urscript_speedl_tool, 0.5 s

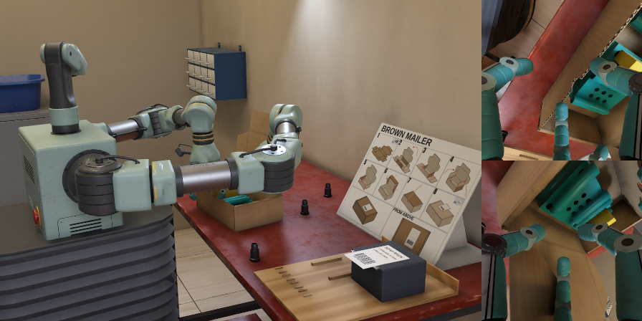R 50 489 1561, -26 85 46, -66 -50 56, 46, tips 0 -30 147, 26 15 147, -26 18 147. L -111 516 1555, 4 100 1, 0 -1 100, 73, tips 0 45 147, 39 -23 146, -38 -22 147. Base. Camera 604, -1 26 96, 100 3 0

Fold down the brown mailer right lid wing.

speedl(in_tool([-0.001, 0.000, 0.000, 0.00, 0.00, 0.00]), a=5) # right
rq_move(174) # right
set_thumb([0.000, 0.000, 0.000]) # right
set_index([0.000, 0.000, 0.000]) # right
set_middle([0.000, -0.006, -0.002]) # right
speedl(in_tool([0.000, 0.000, 0.000, 0.00, 0.00, 0.00]), a=5) # left
rq_move(115) # left
set_thumb([0.000, 0.000, 0.000]) # left
set_index([0.000, 0.000, 0.000]) # left
set_middle([-0.002, 0.000, -0.001]) # left
set_base([0.000, 0.000, 0.000])
